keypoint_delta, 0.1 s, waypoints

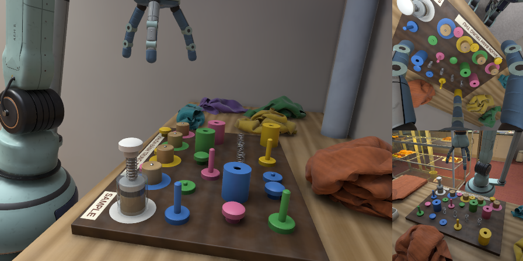R -78 19 554, 0 100 0, -2 0 100, 142, tips 0 -82 147, 71 41 147, -71 41 147. Base. Camera 297, 1 31 95, 100 -4 0

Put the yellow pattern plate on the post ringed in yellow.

R497499501501500500501500500 B512495500
